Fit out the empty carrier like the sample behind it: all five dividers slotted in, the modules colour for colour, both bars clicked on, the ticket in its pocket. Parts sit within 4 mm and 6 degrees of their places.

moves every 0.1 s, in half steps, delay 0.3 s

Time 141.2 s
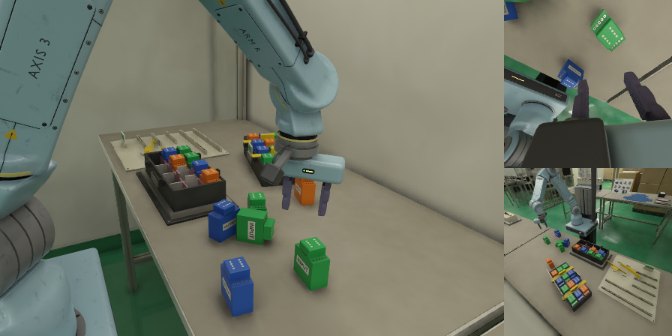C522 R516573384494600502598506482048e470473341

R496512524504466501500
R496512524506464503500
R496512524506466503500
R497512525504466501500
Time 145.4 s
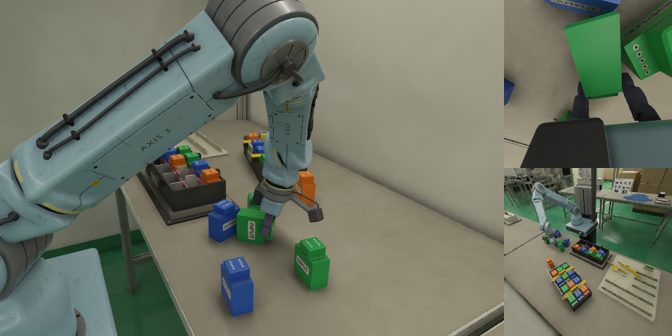C522 R508606415480598506529500596036e503502351

hold
hold
R500482500
R500462500
R500444500e483476480
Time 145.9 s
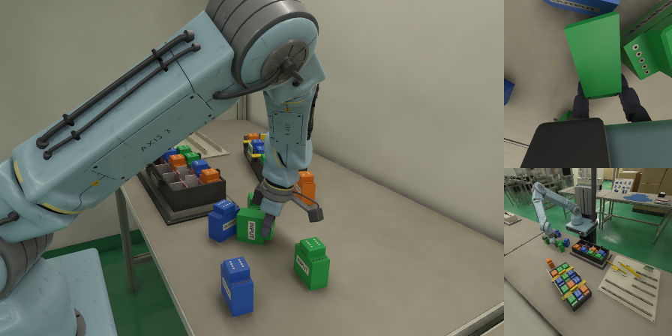C522 R508606415480598506529500596035e503502351

R500432500
R500424500
R500420500
R504438499496502496500
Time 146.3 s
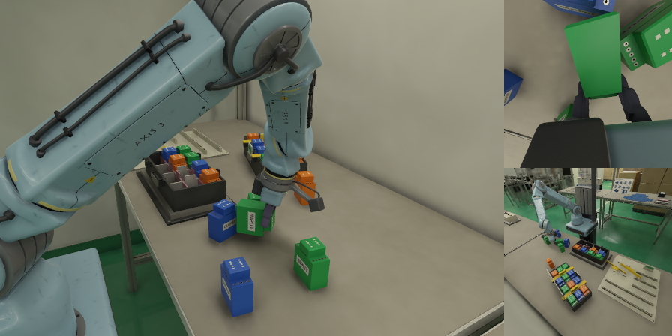C522 R508596415480598506529500596035e499497348

R510460499492506491500
R516474501486508483500
R521478499482510479500
R521480499480512475500
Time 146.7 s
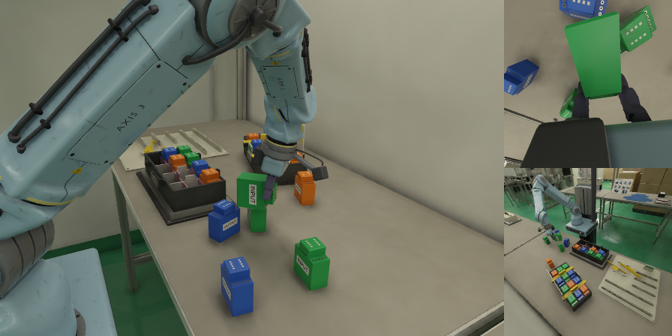C522 R509581414482598504531501595035e492489347

R524482499479512473500
R524484499479512473500
R525490497479512473500
R523502497477512475500
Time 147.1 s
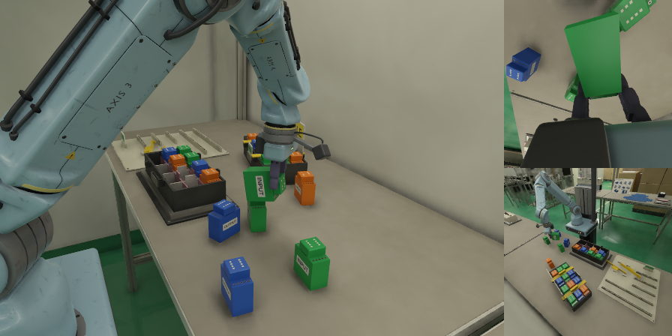C522 R513577414499600491539508592035e484484355

R523510497477514475500
R524514499477514475500
R523514497479512473500
R521516499479512473500
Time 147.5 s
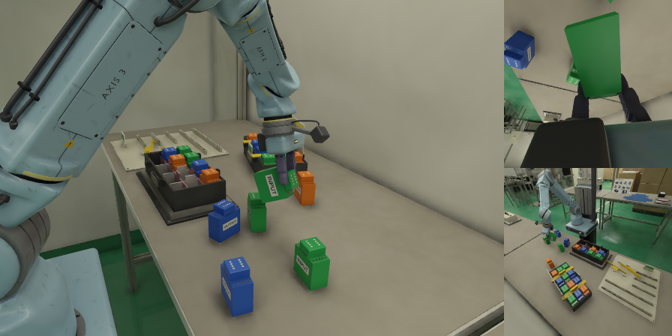C522 R519576413517595474550514585035e481484366

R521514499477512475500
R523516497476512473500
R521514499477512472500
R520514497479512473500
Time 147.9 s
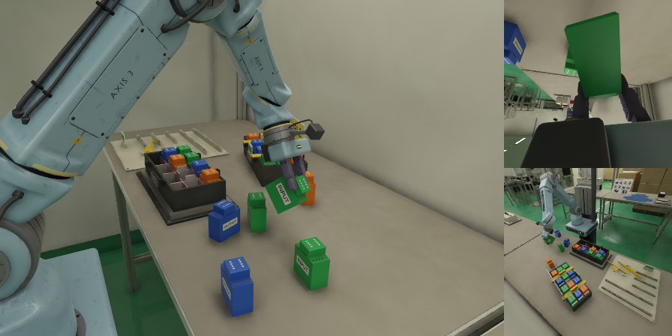C522 R524579413531585457562516577035e480488377

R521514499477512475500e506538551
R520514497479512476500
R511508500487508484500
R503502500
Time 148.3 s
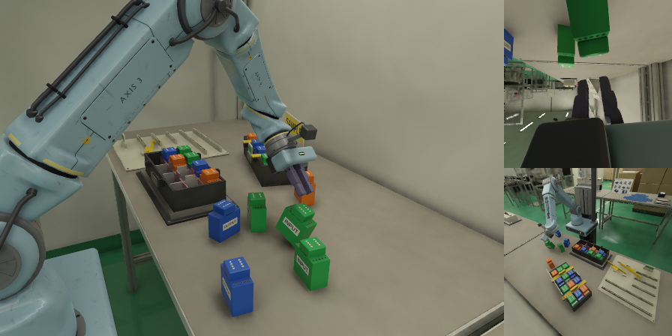C522 R529582412542568440572515568000e481495388

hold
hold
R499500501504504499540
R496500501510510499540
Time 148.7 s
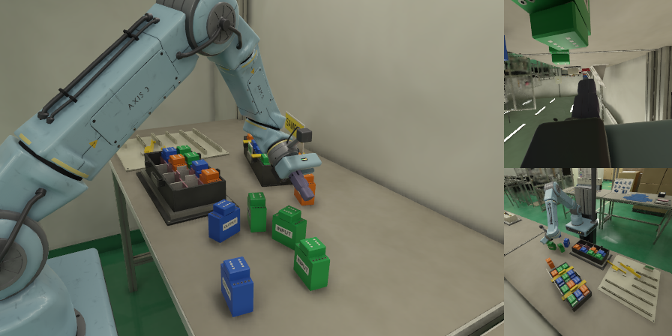C522 R531583412545559433576513563000e481498392

R494502503516518499540
R492502503517522497540
R489502506520526497529
R489502506521530496500
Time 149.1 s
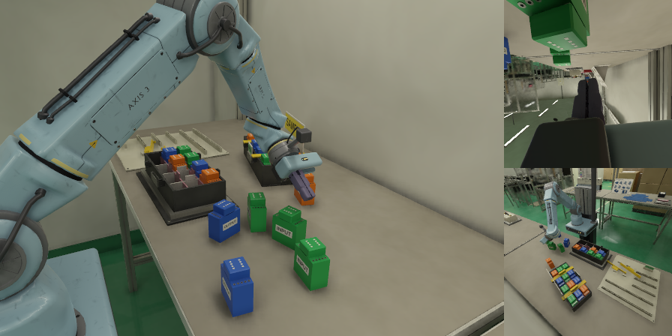C522 R530583413542562434580509559012e481497391

R490502504521530496500
R489502506521530496500
R490502507521530496500
R490502507523528497500
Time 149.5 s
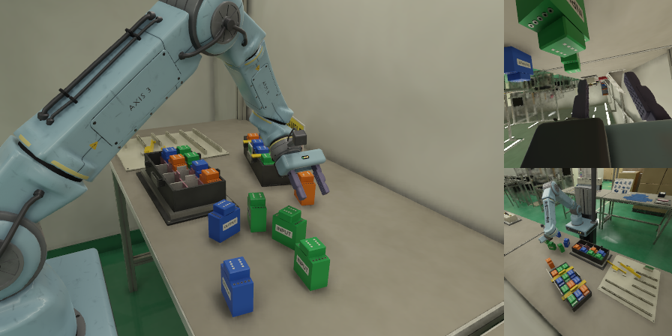C522 R528584414530571436591499542048e483497388

R489502506523528497500
R489502506523530497500
R490504507520530497500
R491502508520530497500e511496475
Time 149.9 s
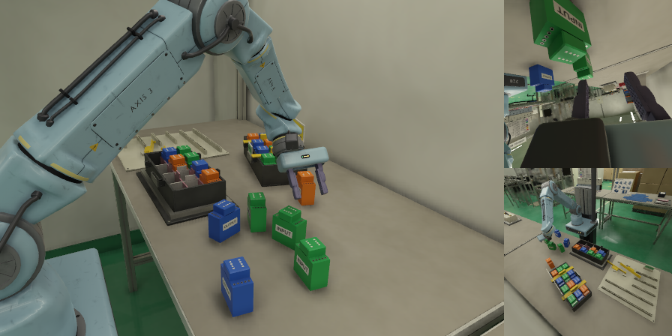C522 R526584415519581444598491520048e485496384

R491500508521528496500e511494472
R492502506521528496500
R490502507523530497500
R491500508523530497500
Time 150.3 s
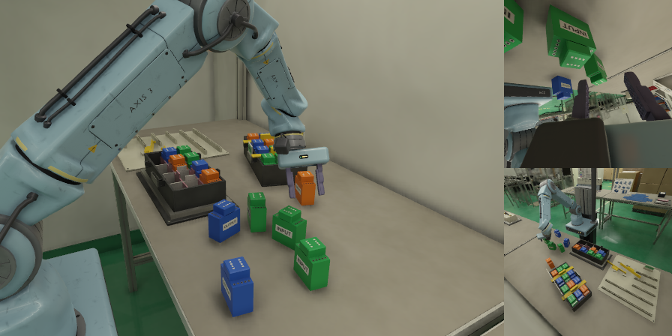C522 R523585417509588454599487495048e487495379

R491500508523530497500
R491502508521528496500
R491502508521528496500
R491500508521530496500
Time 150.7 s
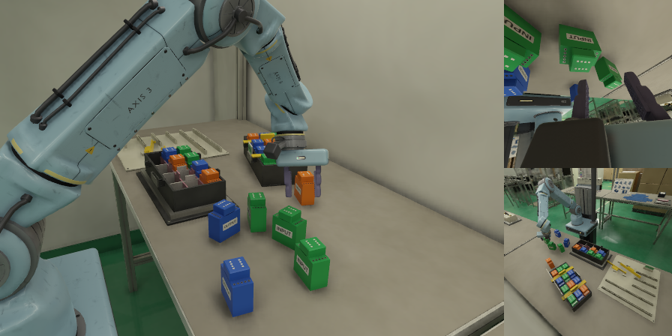C522 R521585419503595468595488471048e488492373

R493500507521530496500
R491500508523528497500
R494498508520526497500
R494500506516524499500
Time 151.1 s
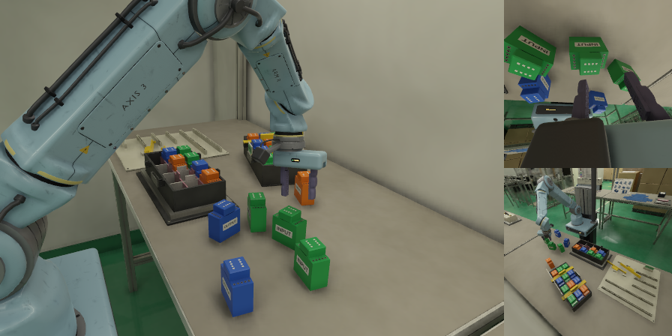C522 R519585420500599484585491448048e487489368

R494510506511516500500
R497514503508508500500
R499514501506504500500
R500510500
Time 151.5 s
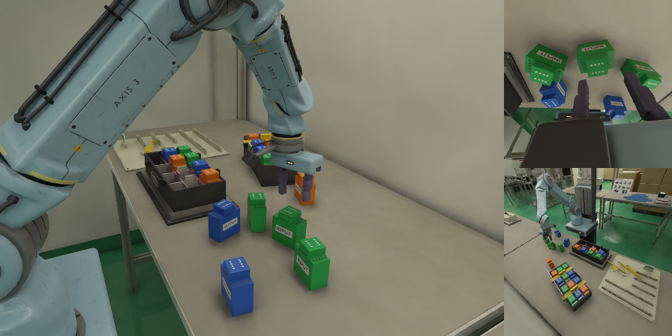C522 R518585422500600497574498432048e486487364

hold
hold
R500500500
hold
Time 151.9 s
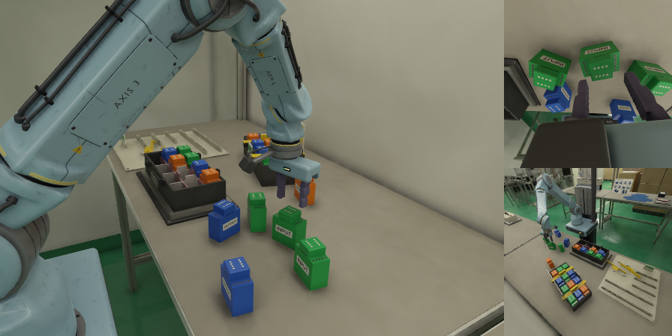C522 R518588422500600500572500430048e487488364

hold
R499518499
R500538497499498501500
R503542497
R503534497
R501522499
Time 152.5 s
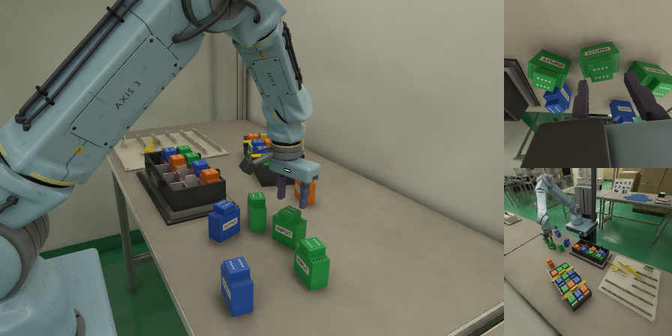C522 R518591422500600500572500430048e489490365

hold
hold
R500500500500500500479
hold
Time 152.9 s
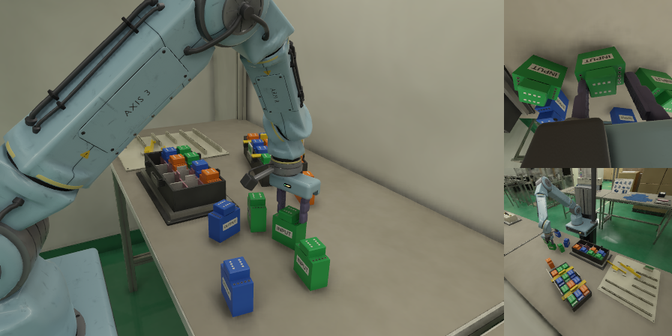C522 R518597422499600500572500431048e491492366

hold
hold
hold
hold
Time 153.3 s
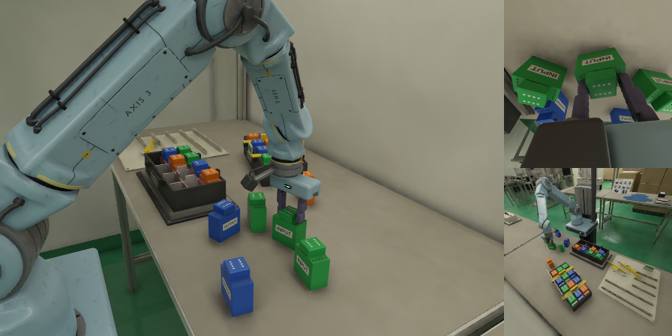C522 R518597422499600500572500431036e491493366

hold
hold
R500482500e496494490
R500460500e489484483
R499438499e477472483
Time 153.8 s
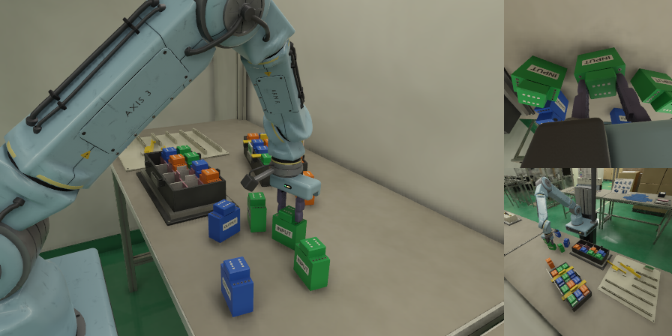C522 R518597422499600500572500431035e491493366

R500422500e469466480
R497408503e462464482
R489406508500502500500e459464487
R469422528500504500500e460470503
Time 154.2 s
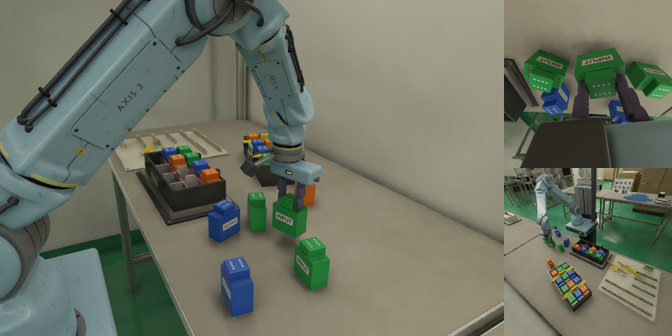C522 R518585422500600500572500431035e486487362

R449446548500506500500e465478521
R433472564500508500500e472488534
R426492568500510500500
R424500568500510500500
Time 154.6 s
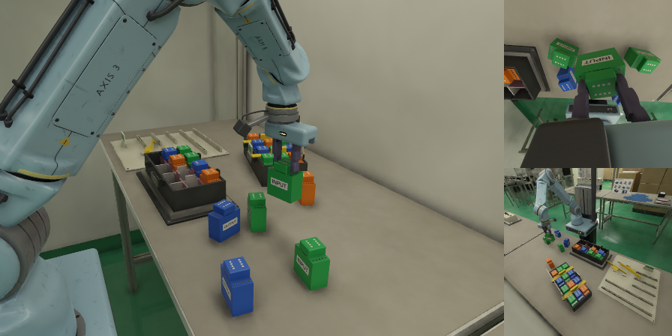C522 R512568428500600500570500429035e477480363

R424500568500510500500
R425500569500510500500
R426500568500510500500
R426500568500510500500
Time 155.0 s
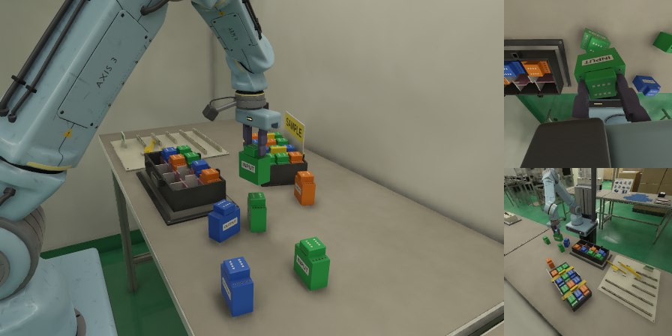C522 R495567442500600500564500423035e472480373

R425500569501510501500e482514549
R425500569501510501500e482518549
R424500568500510500500e477518554
R424498568500510500500
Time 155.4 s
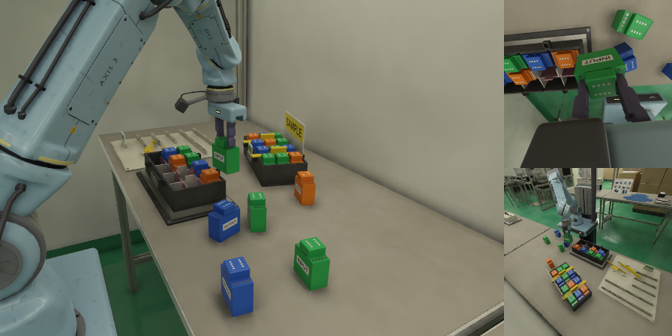C522 R478567458500600500558500419035e467482384

R428500566500510500500
R438504556500508500500
R448510547501506499500
R469518528
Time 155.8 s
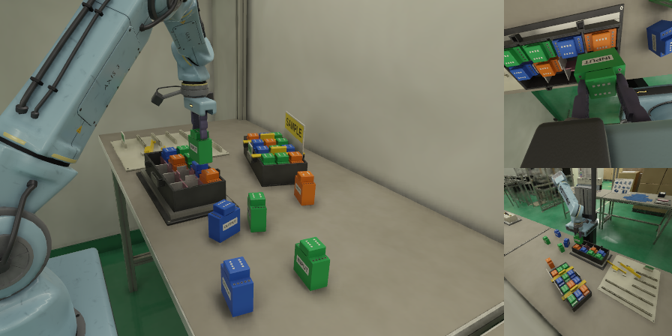C522 R461567472499600499551500414035e461486396

R486524514501502501500
R497520503
R500512500
hold
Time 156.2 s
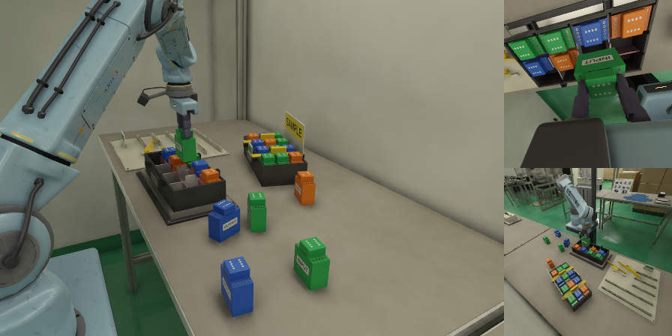C522 R453571479500600500549500413035e458490403

hold
hold
R500500500
hold
hold
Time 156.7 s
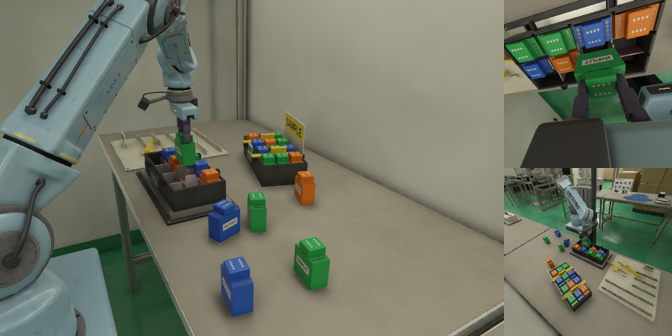C522 R453572479499600500548501413035e458491403

hold
R499510499499500499500
R497524497
R496532499
R499534499
R500538500
R500542500
